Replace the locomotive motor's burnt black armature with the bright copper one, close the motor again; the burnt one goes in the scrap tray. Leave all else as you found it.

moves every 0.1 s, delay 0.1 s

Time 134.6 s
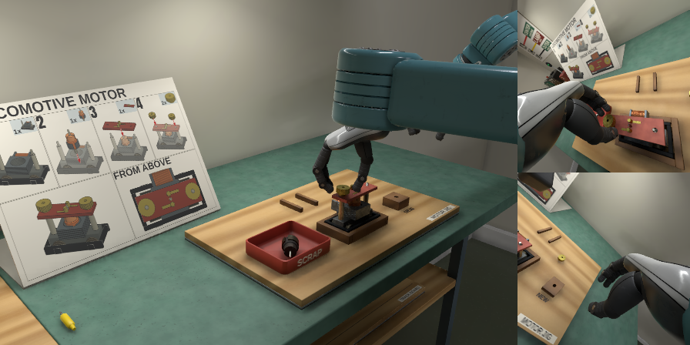C521 R589574506500600500431500573042t515518624i524576626m507575625e669512524 L540588463501600500599499516033t515478624i524429625m506429625e537528400

L500499500500442501500
L500499501500442500500t500499500
L501502499499450499500t500495500i500504500m500505500e528508526
L501503499499462500500e524499520
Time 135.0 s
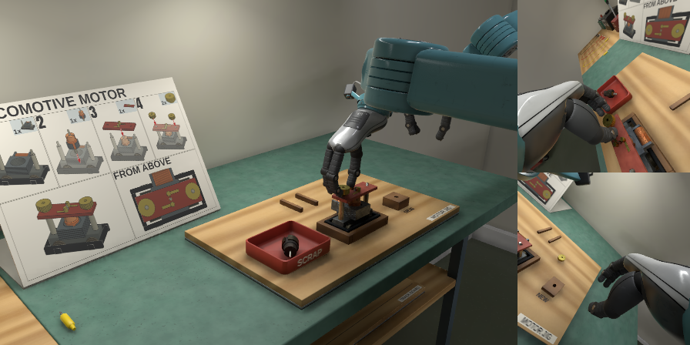C521 R589574506500600500431500573042t515518624i524576626m507575625e669512524 L540587463501600500561499579032t515477624i524430625m506429625e547528411

L500501501500477501500t500495500i500504500m500505500
L500500500500491501500t500496500i500504500m500505500
L499500500500498500500t500496500i500504500
L499500500t500498500i500501500m500501500
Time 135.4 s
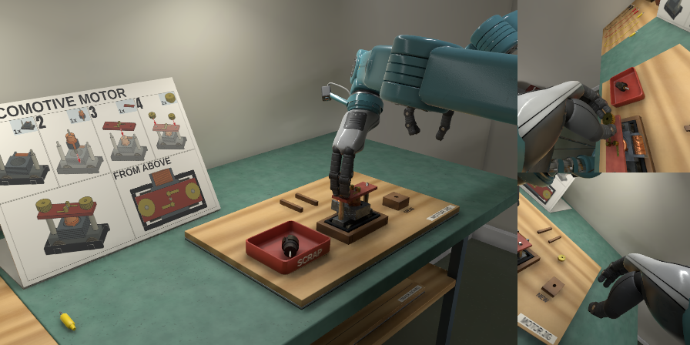C521 R589574506500600500431500573042t515518624i524576626m507575625e669512524 L540588463500600500536500593021t515472624i524435625m506436625e554529417

Lt501491497i499503499m500503498
L500501500500508500500t502484495i499506498m500506497
L500501500500520500500t502482494i499508498m500507497
L499501499500534500500t502482494i499509497m500508497e479499483
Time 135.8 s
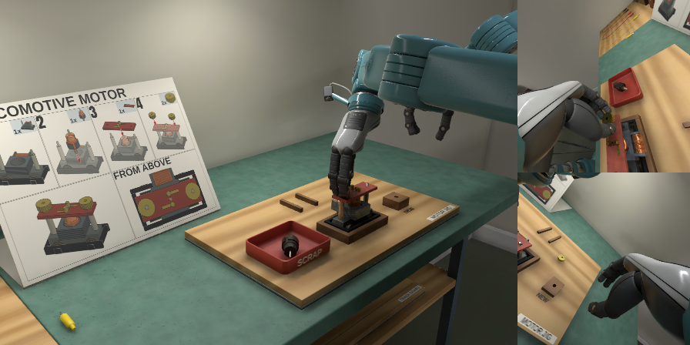C521 R589574506500600500431500573042t515518624i524576626m507575625e669512524 L540588463500600500544500590017t515469624i524436625m506437624e553528416

L499501500500547500500
L499500500501555500500
L499501500500558500500e472480469
L499501500500558500500
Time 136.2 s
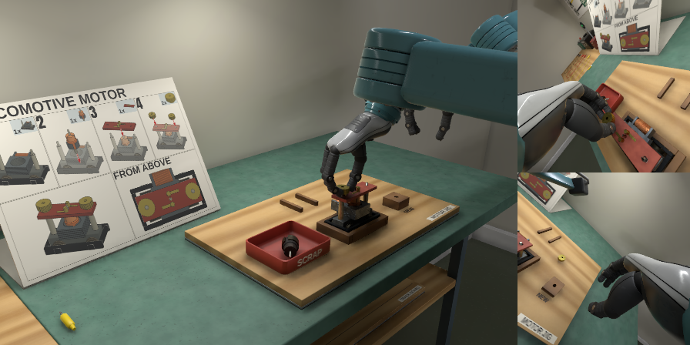C521 R589574506500600500431500573042t515518624i524576626m507575625e669512524 L540588463499600500596500528016t516469624i524437625m506438624e540523404

L499501500500557499500
L500501500500557499500
L500501501500558500500
L500501501500558500500
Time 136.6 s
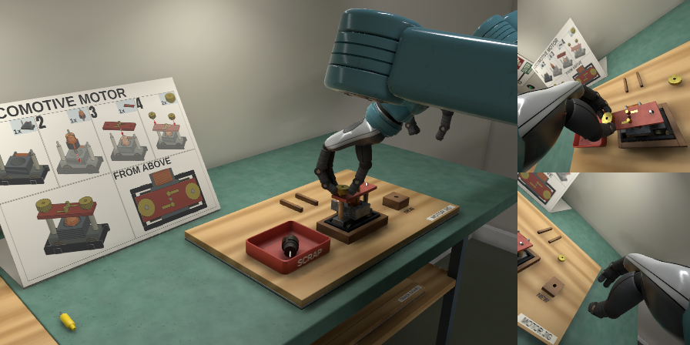C521 R589574506500600500431500573042t515518624i524576626m507575625e669512524 L540588462500600500589500455016t516469624i524437625m506438624e532520390

L500501501500557499500e485497458
L500501501500552499500
L501501501500543499500
L501501501500537499500
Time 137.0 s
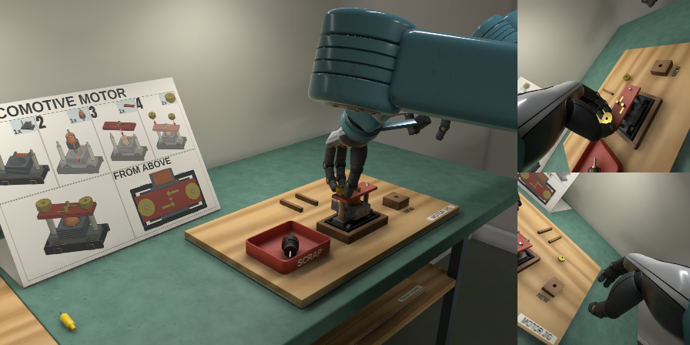C521 R589574506500600500431500573042t515518624i524576626m507575625e669512524 L539588462500600499523499403016t516469624i524437625m506438624e525518372

L501501501500535499500
L501500501501533500500
L501500501501533500500e498525500
L501501501500534500500e499538504
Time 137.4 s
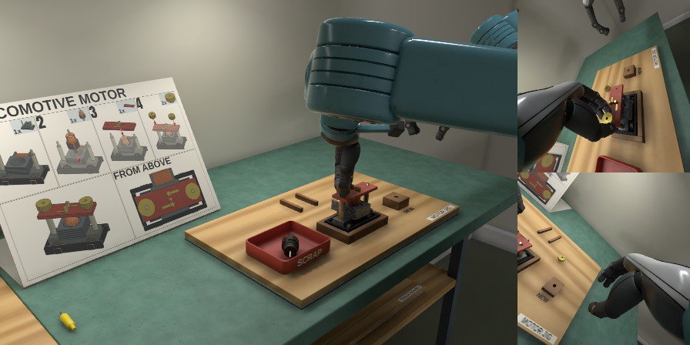C521 R589574506500600500431500573042t515518624i524576626m507575625e669512524 L539588462499600500480500402016t516469624i524437625m506438624e524520370

L501501501499539500500e504547514
L501501501499546500500e510541528
L501501500499551499500
L501501500499555499500t500482495
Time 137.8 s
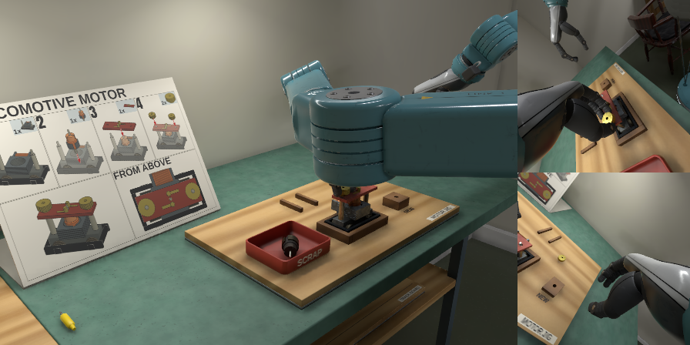C521 R589574506500600500431500573042t515518624i524576626m507575625e669512524 L539588463500600500420500440016t516469624i524437625m506438624e528539381

L502501500499552500500
L502500500499541500500e527490546
L502500499499526500500t500491497i499504499m500503499
Lt500500499i500499500m500499500
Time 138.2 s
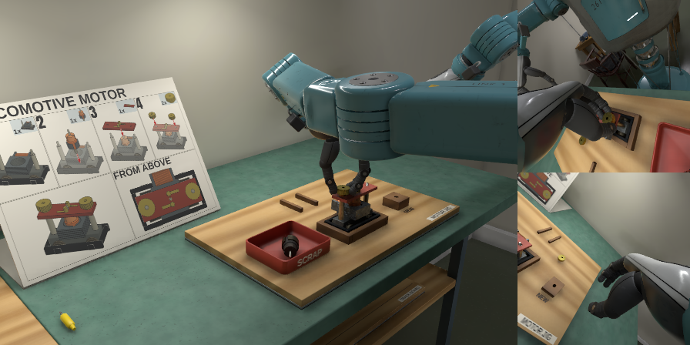C521 R589574506500600500431500573042t515518624i524576626m507575625e669512524 L539588463500600501400501495017t516470624i524437625m506438624e537537399

L501499499499496500500t500501500
L500497500499482501500t500501500i500498500m500498500
L500497500499467501500t500501500i500498500m500498500
L500499499500453500500t500501500i500497500m500497500e473501449
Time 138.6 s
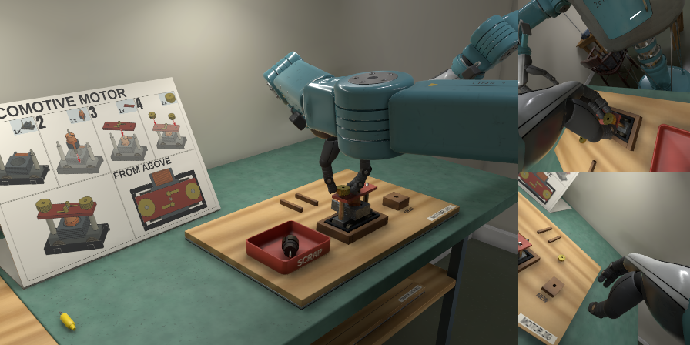C521 R589574506500600500431500573042t515518624i524576626m507575625e669512524 L539588463499600500402499479021t516472624i524435625m506436624e535537396

L500500499500447499500t500505499i500496500m500494500
L500499499501449499500t500504500m500495501e482489454
L501499500501452500500i500497501m500496501
L501500500501457500500e493479476
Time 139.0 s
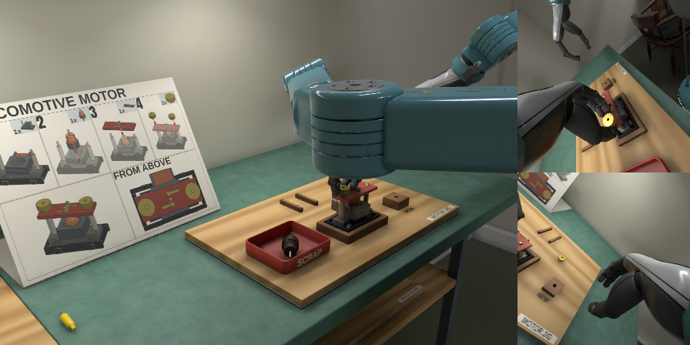C521 R589574506500600500431500573042t515518624i524576626m507575625e669512524 L540587463499600499450499413031t516477624i524430625m506430625e525533373

L500500500501462499500
L500500500500464499500e499478494
L500500499500463499500
L501500500500462500500
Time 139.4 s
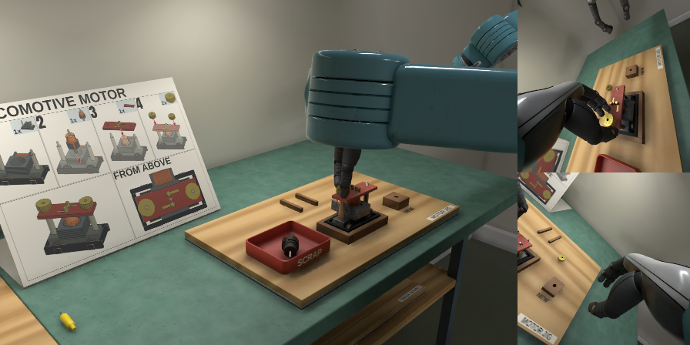C521 R589574506500600500431500573042t515518624i524576626m507575625e669512524 L540587462500600500504500400032t516477624i524429626m506429625e524525369

L500500500500460500500
L499499501500454500500e505499521
L499499501501447500500
L500499501500443501500e515502543
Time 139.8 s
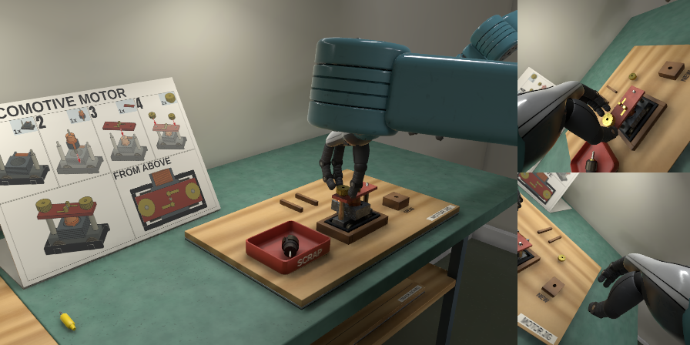C521 R589574506500600500431500573042t515518624i524576626m507575625e669512524 L540587462501600499557499418032t516477624i524429626m506429625e525524374

L500500501500442501500
L500500501500442500500e524506548
L500501500499442500500
L501501499499442500500e530500543
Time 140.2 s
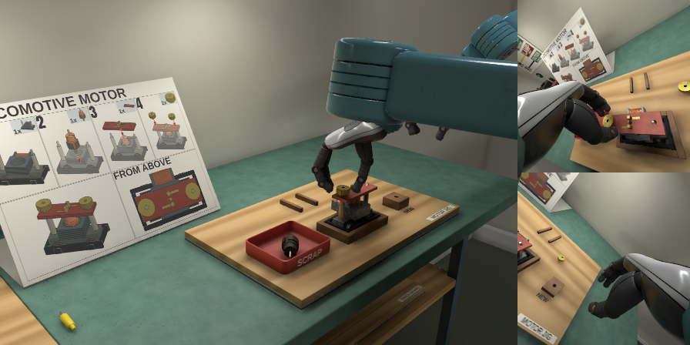C521 R589574506500600500431500573042t515518624i524576626m507575625e669512524 L539587463500600501600500501032t516477624i524429626m506429625e535527397

L502501499499442500500e533490541
L501499500499442500500
L500500500500443500500t500498500i500504500m500502500
L500503499500453500500t500495500i500506500m500505500e525509522
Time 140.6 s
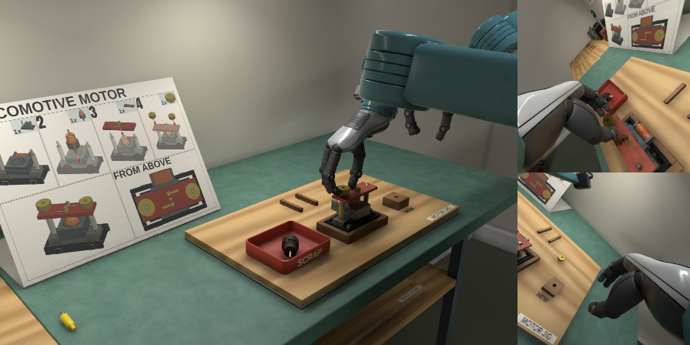C521 R589574506500600500431500573042t515518624i524576626m507575625e669512524 L540587463500600500572500569032t516477624i524429626m506429625e545526409

L501503500499466500500i500506500m500505500e523499517
L501500501500482500500t499496500i500505500m500505500
L500500501500494500500t499496500m500504500
hold
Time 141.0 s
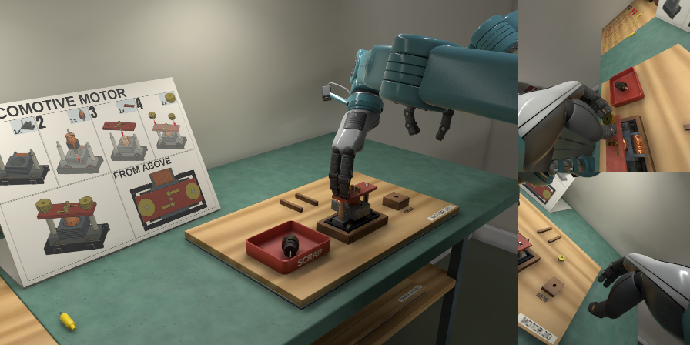C521 R589574506500600500431500573042t515518624i524576626m507575625e669512524 L540588463500600500536500593020t515471624i524436626m506436626e554529417

Lt501496499i499505499m500503499
L500500500500502501500t502488496i499508497m500505497
L500501500500511500500t502482494i498511496m499509496
L500501500500523500500e486498489
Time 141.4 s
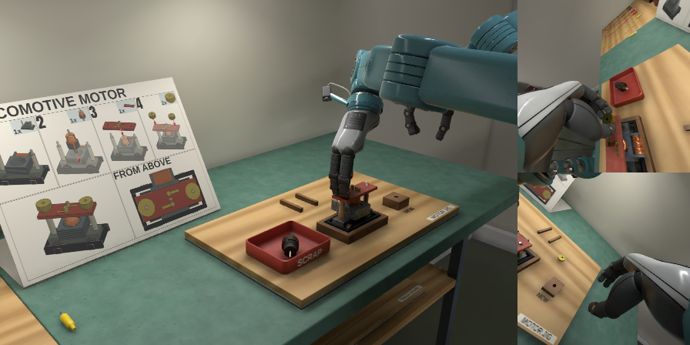C521 R589574506500600500431500573042t515518624i524576626m507575625e669512524 L540588463500600500539500592017t515470624i524437625m506437625e554529417

L499501500500538500500t501483495i498511497e477500481
L499501500500551500500
L499500500500556500500e472484472
L500501500500557500500
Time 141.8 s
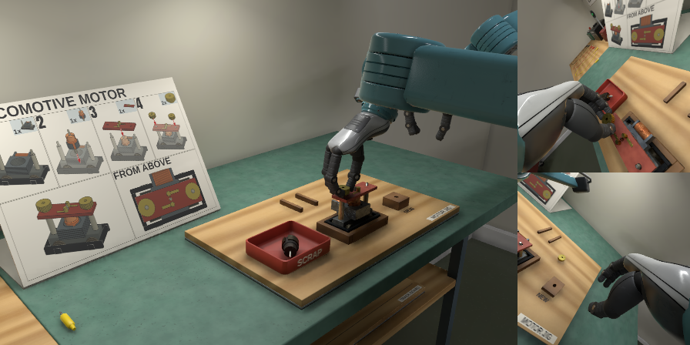C521 R589574506500600500431500573042t515518624i524576626m507575625e669512524 L540588463500600500585500552016t515470624i524438626m505438624e545527409

L500501500500557499500
L500501500500558499500
L500501500500558499500
L500501500500557500500e478495455
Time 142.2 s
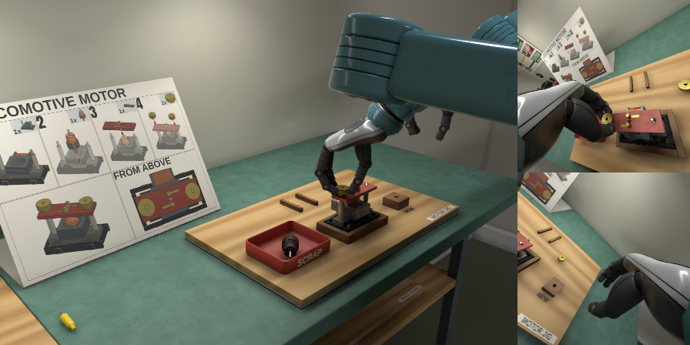C521 R589574506500600500431500573042t515518624i524576626m507575625e669512524 L540588463500600500591500458016t514470624i524438626m505438624e531521389

L500501500500557500500
L500501500499556500500e487495461
L500501500500549499500
L500501500500540499500
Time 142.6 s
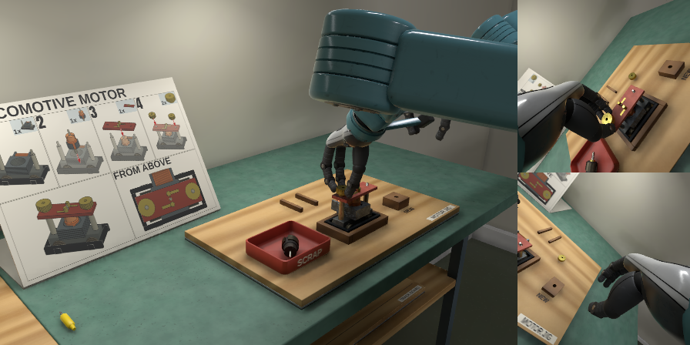C521 R589574506500600500431500573042t515518624i524576626m507575625e669512524 L540588462499600500533500405016t514470624i524438626m505438624e525519373

L500501500500536499500
L500501501500534499500
L500501501500533500500
L500501501500533500500t503482494e498530501
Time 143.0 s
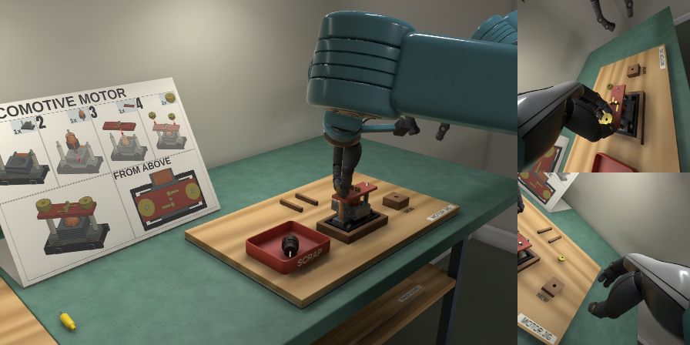C521 R589574506500600500431500573042t515518624i524576626m507575625e669512524 L540588463500600500488500401016t514470624i524438626m505438624e525519371

L500501501500535500500e500543505
L500501501500542500500e506547516
L500501500500548500500t502481494m501506498
L500501500499553500500
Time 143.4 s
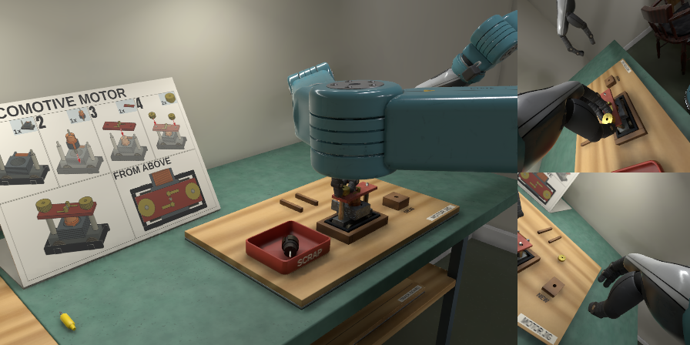C521 R589574506500600500431500573042t515518624i524576626m507575625e669512524 L539588463500600500429500429016t515470624i524438626m506439624e526537377

L501501500499555501500
L501501500500548500500t501483495m500506498
L501501500499537500500t501486495i498509497m500505498
L501500500499521501500t500494498i499504499m500502499
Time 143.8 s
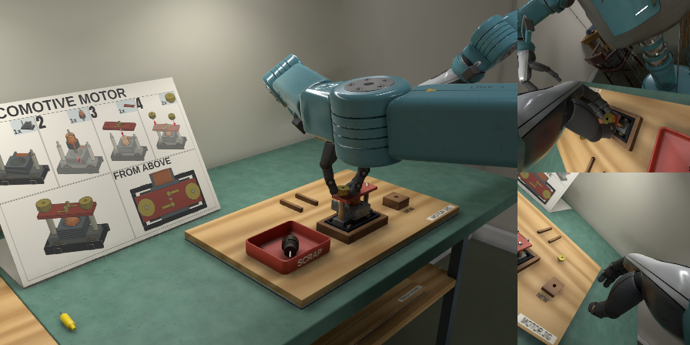C521 R589574506500600500431500573042t515518624i524576626m507575625e669512524 L540588463501600501400501490016t515470624i524438626m506438625e536538398

L501500500499507501500t500501500i500499500m500499500
L500499499499491501500e492497490
L500497499499478501500t500501500i500498500m500498500
L500498499499463500500t500501500i500498500m500497500
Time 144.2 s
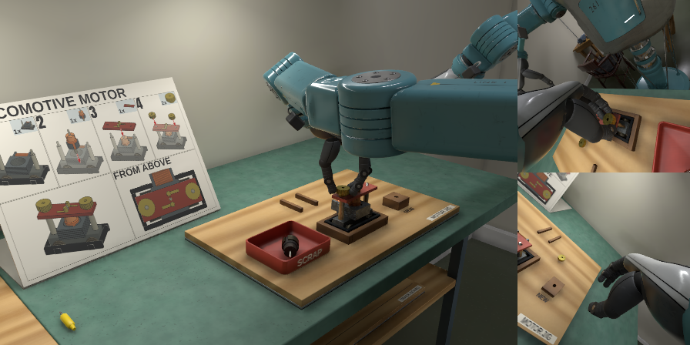C521 R589574506500600500431500573042t515518624i524576626m507575625e669512524 L540588463500600500401500486020t515473624i524437626m507437625e536537398

L499499500500450500500t500503500i500495500m500495500e474501448
L499499499500447500500t500506500i500493500m500494500
L500499499501450500500t500504500m500495500e484486458
L501500500501454500500
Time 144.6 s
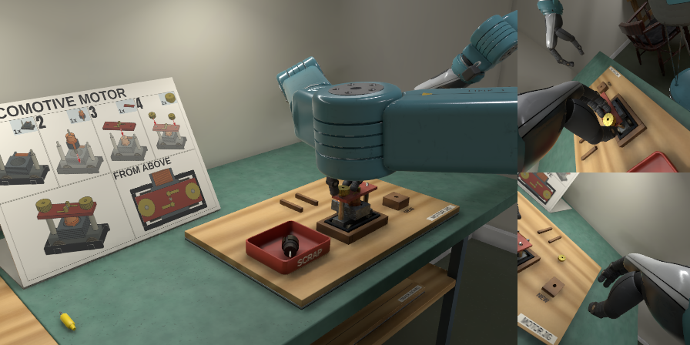C521 R589574506500600500431500573042t515518624i524576626m507575625e669512524 L539588463499600499440499420032t515477624i524430626m507430625e525535375

L500500500501459499500
L500500500501462499500e497479488
L500499500500463500500e499477496
L501499500500463500500
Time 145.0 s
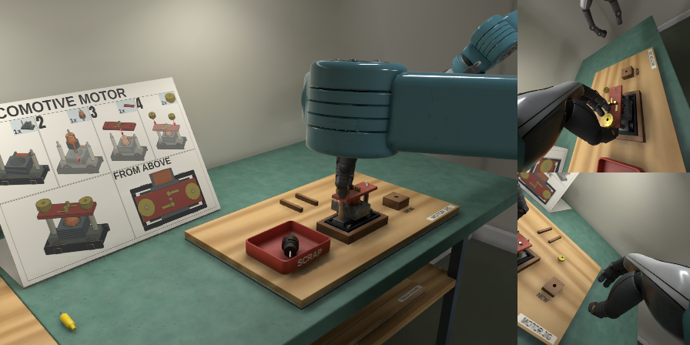C521 R589574506500600500431500573042t515518624i524576626m507575625e669512524 L540588462499600500494499400033t515478624i524429626m507429625e524526369

L501500500500462500500e502492507
L500500501501459500500
L500500501501452500500
L500500501500445500500e511502537
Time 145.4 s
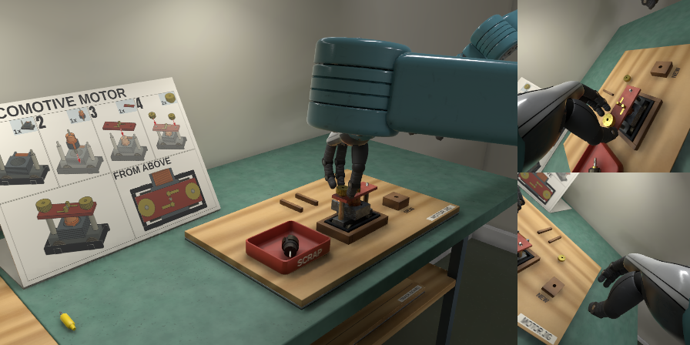C521 R589574506500600500431500573042t515518624i524576626m507575625e669512524 L540588462500600500545500411033t515478624i524429626m507429625e525524372

L499499501500442500500
L499500500500442500500e521504547
L500500500499442500500
L501500500499442500500e528508545
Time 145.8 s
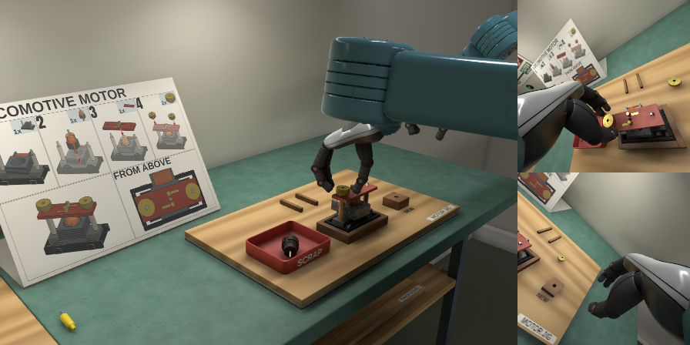C521 R589574506500600500431500573042t515518624i524576626m507575625e669512524 L539587463501600501597500475033t515478624i524429626m507429625e530526389

L502502499499442500500e531495543
L501501499499442500500e532494539
L500499501499442501500
L501501500499446500500t500496500i499506499m500503500e530512528
